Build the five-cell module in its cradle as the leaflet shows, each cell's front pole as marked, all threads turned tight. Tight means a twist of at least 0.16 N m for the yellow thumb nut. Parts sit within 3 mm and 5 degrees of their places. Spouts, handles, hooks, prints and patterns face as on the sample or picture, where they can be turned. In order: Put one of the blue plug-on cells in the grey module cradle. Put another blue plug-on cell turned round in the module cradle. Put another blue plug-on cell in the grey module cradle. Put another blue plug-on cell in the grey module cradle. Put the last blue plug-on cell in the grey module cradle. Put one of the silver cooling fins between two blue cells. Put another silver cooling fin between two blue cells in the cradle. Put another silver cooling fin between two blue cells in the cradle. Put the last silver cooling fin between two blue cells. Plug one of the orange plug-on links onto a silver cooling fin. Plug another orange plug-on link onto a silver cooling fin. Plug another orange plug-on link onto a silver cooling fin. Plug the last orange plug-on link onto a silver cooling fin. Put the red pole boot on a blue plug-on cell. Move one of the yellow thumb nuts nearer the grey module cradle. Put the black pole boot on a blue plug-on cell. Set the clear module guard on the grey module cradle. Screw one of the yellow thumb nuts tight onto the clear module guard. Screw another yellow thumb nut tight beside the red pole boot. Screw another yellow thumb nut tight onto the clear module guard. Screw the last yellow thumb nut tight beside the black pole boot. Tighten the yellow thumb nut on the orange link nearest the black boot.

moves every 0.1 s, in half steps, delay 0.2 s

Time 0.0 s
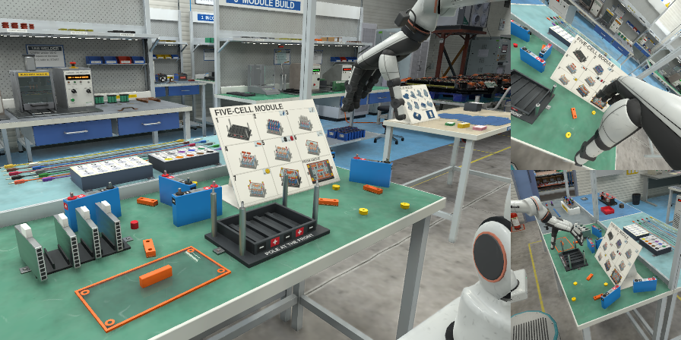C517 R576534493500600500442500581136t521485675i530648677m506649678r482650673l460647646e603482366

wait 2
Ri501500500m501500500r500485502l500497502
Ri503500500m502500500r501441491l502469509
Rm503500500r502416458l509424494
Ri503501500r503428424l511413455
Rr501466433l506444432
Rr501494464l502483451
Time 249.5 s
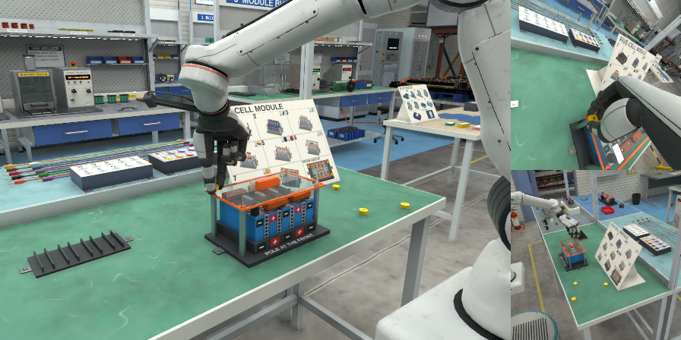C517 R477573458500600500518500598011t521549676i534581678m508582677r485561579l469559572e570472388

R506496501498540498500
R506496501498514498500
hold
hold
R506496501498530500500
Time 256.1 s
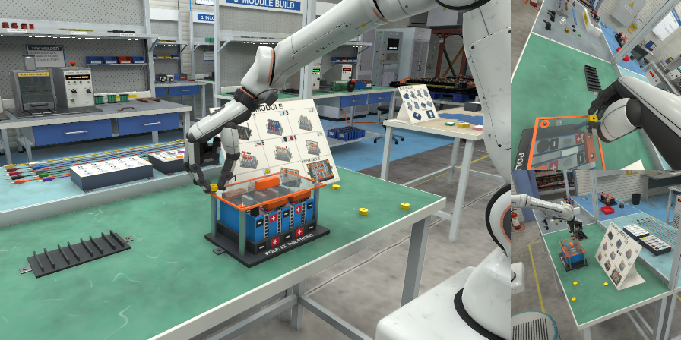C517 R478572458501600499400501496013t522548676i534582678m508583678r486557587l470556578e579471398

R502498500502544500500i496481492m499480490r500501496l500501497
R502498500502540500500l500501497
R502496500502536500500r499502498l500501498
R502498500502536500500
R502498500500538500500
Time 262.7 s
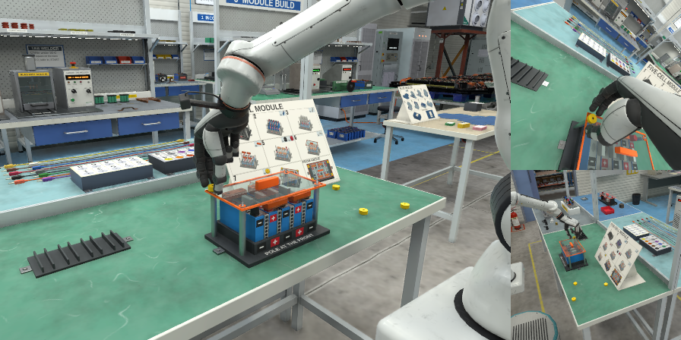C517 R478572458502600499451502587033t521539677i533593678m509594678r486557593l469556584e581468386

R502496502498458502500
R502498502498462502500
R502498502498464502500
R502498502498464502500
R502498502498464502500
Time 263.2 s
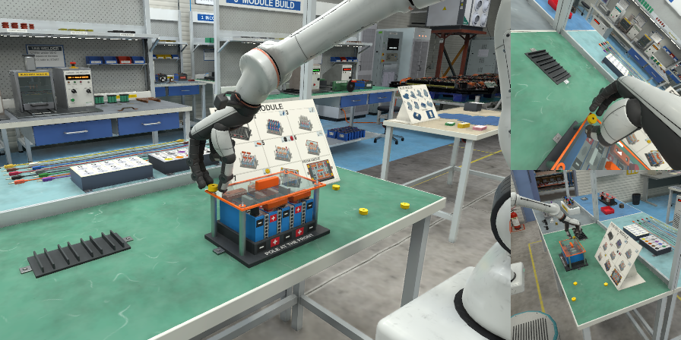C517 R478572458501600500421501561033t521539677i533593678m509594678r486557593l469556584e585467387

R502498502498464502500
R502496500498460502500
R502498500498456500500
R502498502498452500500
R502498502498446502500
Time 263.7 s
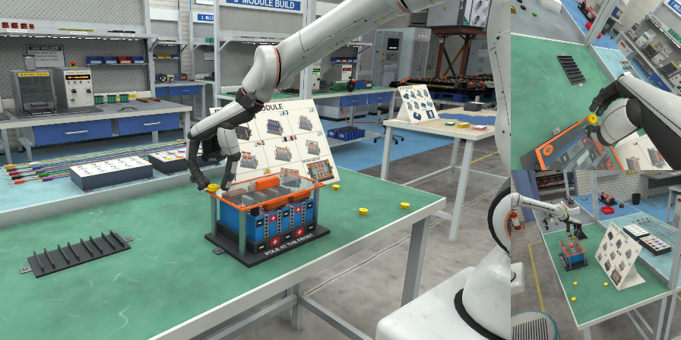C517 R478572458501600500404501528033t521539677i533593678m509594678r486557593l469556584e584468391

R502498500498438502500
R500500500498442502500t500505500i500497500m500496500
R500502502498468500500i500496500m500495500
R502504500t500505500m500495500
Rt500505500i500496500m500495500
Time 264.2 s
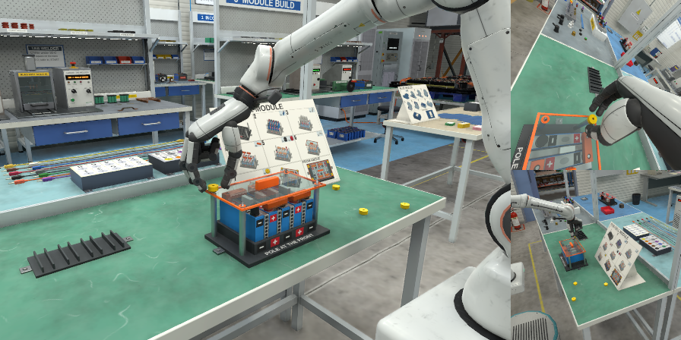C517 R477572458500600501402500479029t521541677i533592678m509592678r486557594l469556584e578472400

Rt500504500i500496500m500495500
R502498502t500505500i500496500m500495500
Rt500499500i500496500m500499500
Ri500496500m500500499
Ri500496500
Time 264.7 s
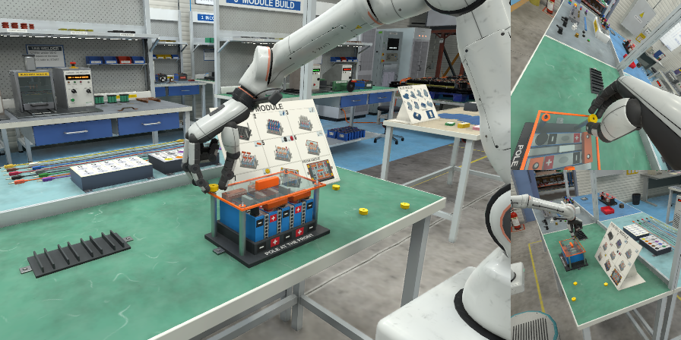C517 R478572458501600500403501478018t522546677i533586678m509586678r486557594l469556584e577473401

Rt500507499i500499500m500497499
Rt501522494i499493498m500490497r500501497l501500498
Rt503534488i498487495m499485494r500500496l501501496
Rt503536486i497484494m499483493r500500496
R502498500500510500500t502530489i497486495m499485494r500500496l501501496
R502498500500540500500t503533487i497485494m499483492r500500496l501501497
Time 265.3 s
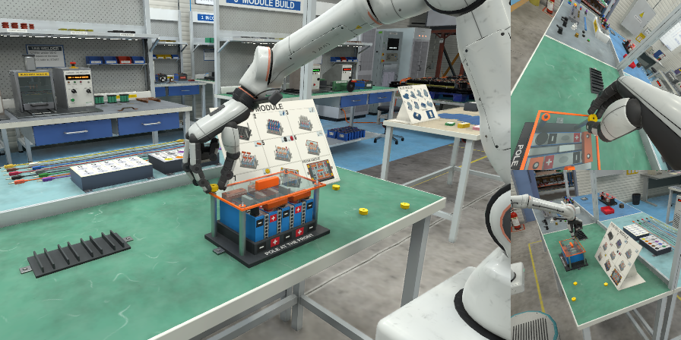C517 R478572458501600500403501478014t522549677i534583678m509584678r486557590l470556581e577473401

R502498498500560502500t504537484i497483493m499481491r499500496l501501497
R502498500502558502500t505541482i496481492m499480490r499501496l500501497
R502498500502552500500r500501496l500500497
R502498500502546500500t507540483r500501496l500501497
R502498500502542500500r500501497l500501497
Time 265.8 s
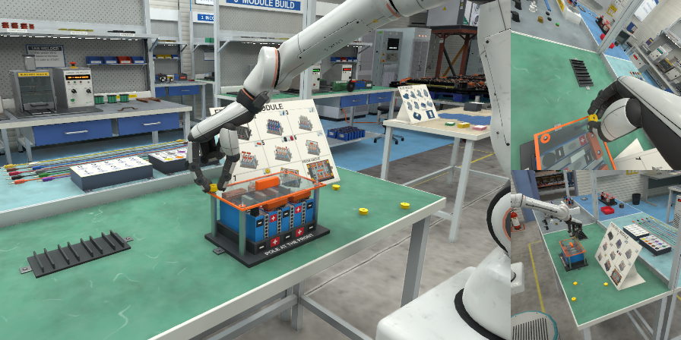C517 R478573458501600499402501519012t520550676i534582677m509584677r486558584l470558576e582470394

R502498500502538500500
R502498502502536500500r499502498l500501498
R502498502500536500500
R502498502500536500500
R502498502502536500500t508540482m499480490r500502499
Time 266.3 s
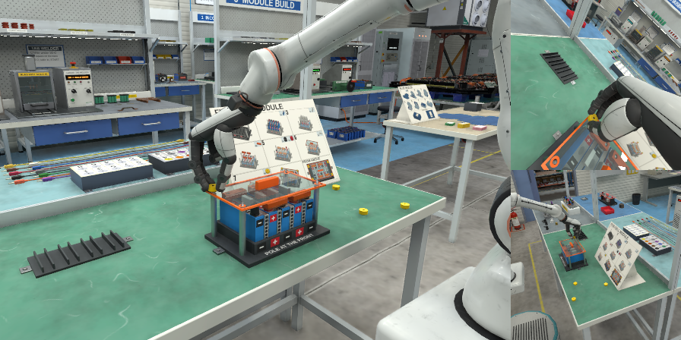C517 R478573458500600499416501554012t520550676i534582677m509584677r486559580l469559573e585468388

R502498500502538500500
R502498502502532500500
hold
hold
hold
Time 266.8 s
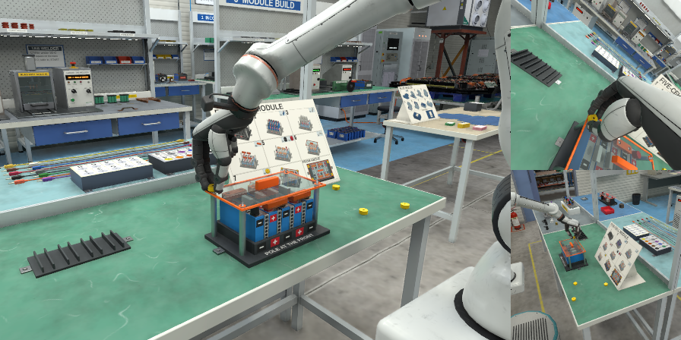C517 R478573458500600500437500577012t521550676i534582677m509584677r486561579l469560572e585467386

R502498502500516500500
R502496502500534500500
R502496502500538500500
R503496503500538500500
R503496503500538498500
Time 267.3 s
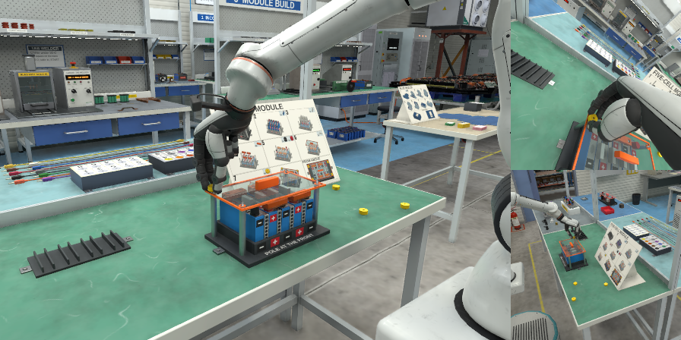C517 R478573458500600500453500588012t521550676i534582677m509584677r486561579l469560572e582468386

R503496503500538498500
R502496502500524500500
hold
R505496503
Rt509540483m499479490
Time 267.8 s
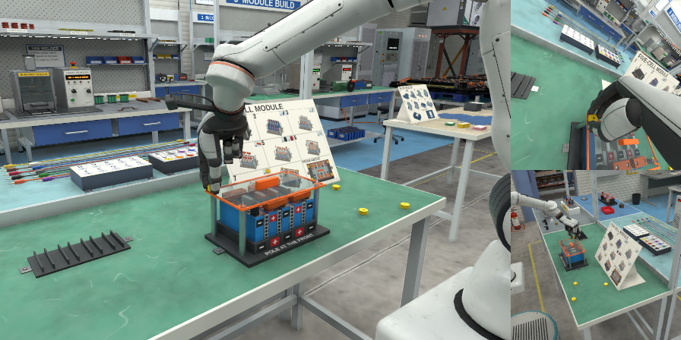C517 R477573457500600500475500597012t520550676i534582677m509584677r486561579l469560572e578469386

R505496503500504498500
R505496503500516500500
R502496502500526500500t507531488i497486494m498484492
Rt502511497i499495499m499494498
R504496501500496500500t500499500i500501500m500501500
R504496501500478500500i500502500
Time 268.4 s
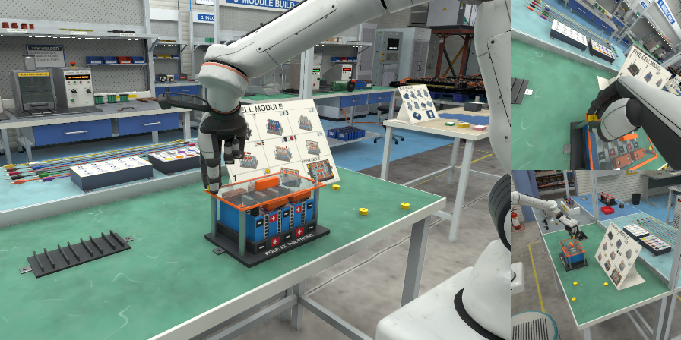C517 R477573458500600500487500599012t520549676i534582677m509584678r486561579l469560572e576470387

R504496501500470500500t501499500i500503500m500502500
R504496501500464500500t500499500i500502500m500502500
R504494501500466500500t499496499i500506500m500506500r500499502l500499502
R504496501498480500500t499490499i500511500m500511500
Rt500490499m500509500r500497508l501497507
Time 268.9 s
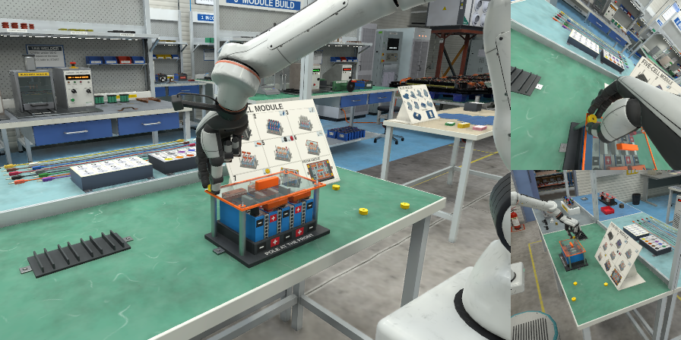C517 R477572458501600501463500593020t522544677i534585678m510587678r486561579l469560572e580469386

Rt500494500m499505500r500498506l502496506
Rt501500500r500496506l501498507
Rr500498505l501499505
Rl500501504
R504488499500498500500r500500503l500500503
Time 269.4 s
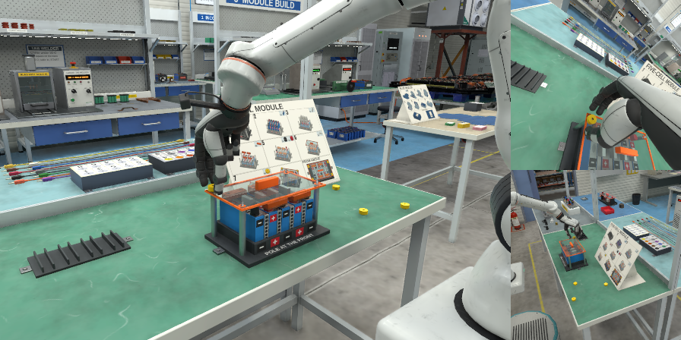C517 R478572458500600500458500591039t521536676i534596678m509596678r486557588l470556581e581468386

R506470499r500501502
R524458507500494500500r500501502
R555460519500486500500r500501502
R580472530500480500500l501500500
R596488534500474500500
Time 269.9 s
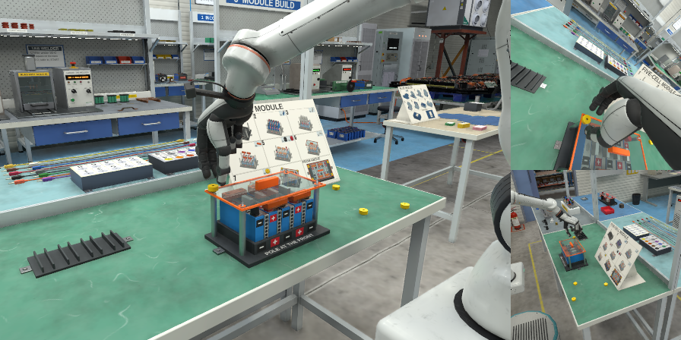C517 R481566459501600500454500589038t521537676i534596678m509596678r486557593l469556584e584467385

R595502532498474500500
R587504532500476500500
R581502532500478500500
R580502528500478500500
R580504528500478500500
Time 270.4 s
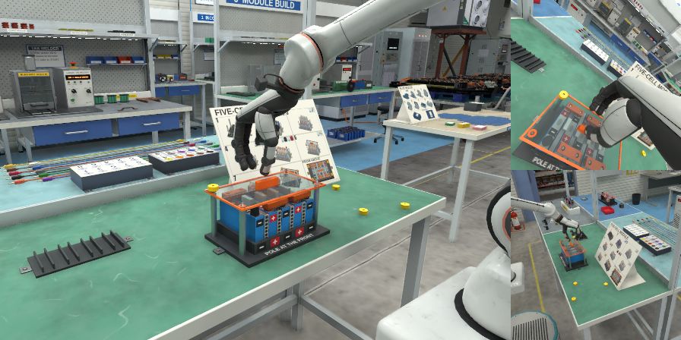C517 R504564468500600500435500576038t521537676i534596678m509596678r486557594l470556584e599465379

R578506528500478498500
R578506530500478498500
R578504528500478500500
R587504532500474500500
R596504534500472498500
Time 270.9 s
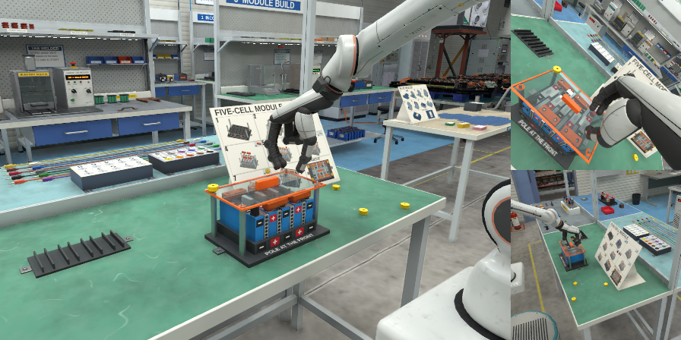C517 R526565477499600500421500561038t521537676i534596678m509596678r486557594l470556584e603465376

R600506537500472498500
R598508538500472498500
R598508538499472496500
R600508537499470496500
R597518534497472497500
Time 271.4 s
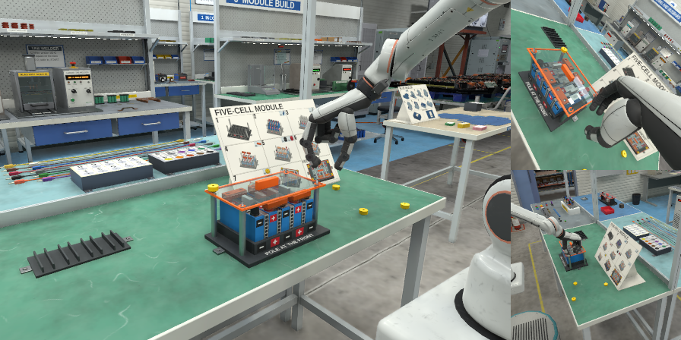C517 R551567487498600500408498539038t521537676i534596678m509596678r486557594l470556584e602465382

R593534533497474497500
R580556530497476497500
R562574523499482496500
R542584513499488496500
R522584506500492498500
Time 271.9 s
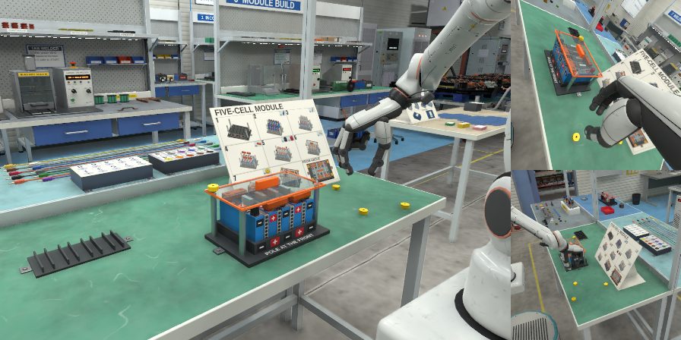C517 R575576496498600500401498516038t521537676i534596678m509596678r486557594l470556584e605469401

R509566502
R502542500
R502516498
hold
hold
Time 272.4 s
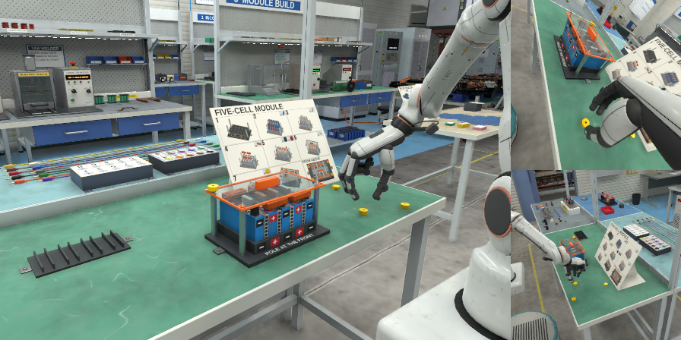C517 R580593498499600499401499511038t521537676i534596678m509596678r486557594l470556584e607474413

R500498498
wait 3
R500500498
R497500497
hold
hold
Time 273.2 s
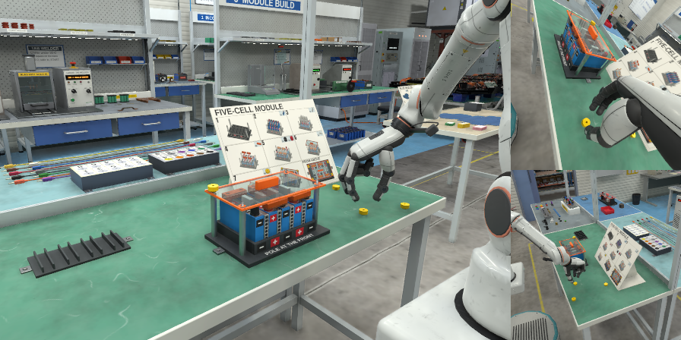C517 R580594498500600499401500511038t521537676i534596678m509596678r486557594l470556584e607474413

hold
R500512498
R498524498
R498534498
R500534500
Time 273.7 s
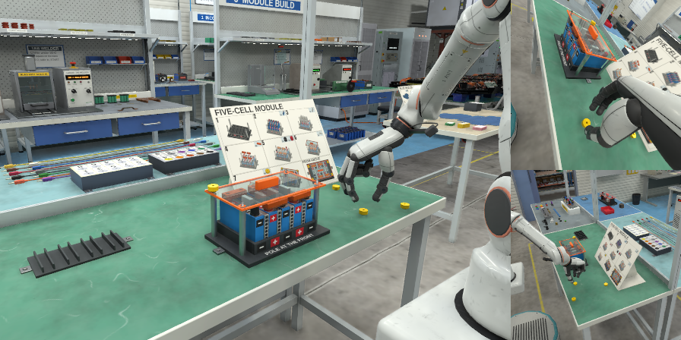C517 R579595498500600499401500511038t521537676i534596678m509596678r486557594l470556584e606474414

R500528498
R500518498t500502500i499499500m500497500
R500512498t500504500i499496500m500495500
R500508498m500495500
Rt500503501m500495500
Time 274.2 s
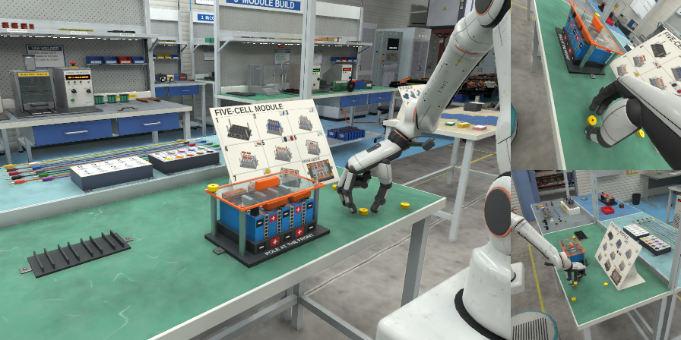C517 R579603498500600499401500511037t522537676i534596678m509596678r486557594l470556584e607476418

Rt500503500i500497500m500495500
Rt500504500i500497500m500495500
Rt500505500i500497501m500495500
Ri500497500m500495500
Rt500505500i500496500m500495500
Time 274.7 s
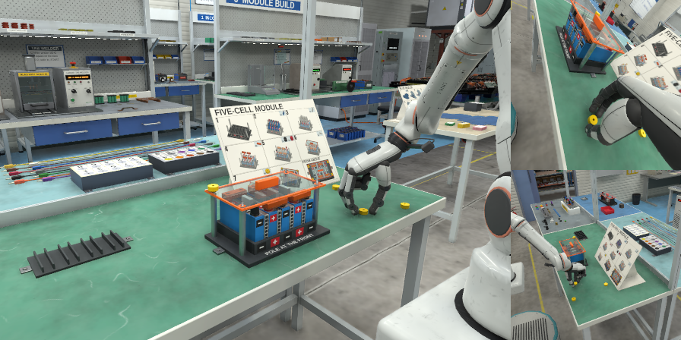C517 R579604498500600499401500511026t522541677i533590678m509587678r486557594l470556584e607476418

R500502500t500506500i500495500m500495500
Rt500502499i500496500m500500499
Rt499501499i500495500m500501499
Ri500495500
R500498498i500498500
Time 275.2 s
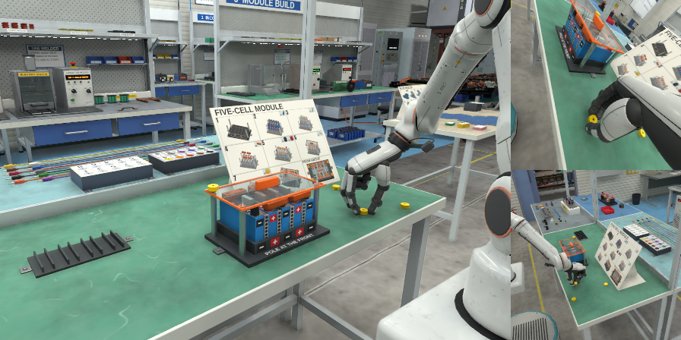C517 R579604498500600499401500511018t522544678i533585678m509583679r486557594l470556584e607476418

R500482498t500509498i500498499m500496499r500500499l500500499
R494462499t501517496i499495498m500493498r500500496l500500496
R473440498t502516496i499495498l501500496
R450428497i499493497m500493497r500500496l501501496
R429432495m499492496r500500496l501501496
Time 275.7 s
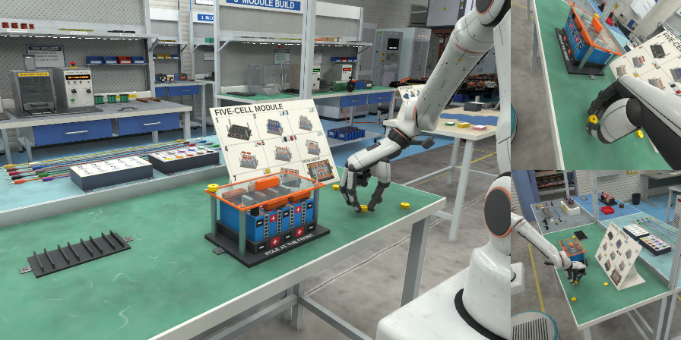C517 R577599498499600499401500511015t522546676i534582678m509584678r486557591l470556582e606474414

R415442494r500500496
R409448495500500500500t500515496i498493498r500501496l500501497
R409446495t500516495i498493498r500501496l500501497
R409446495t500517495i498492498m500492497r499501496l500501497
R410446493t500518494i498491497m500491496r499501496l500501497
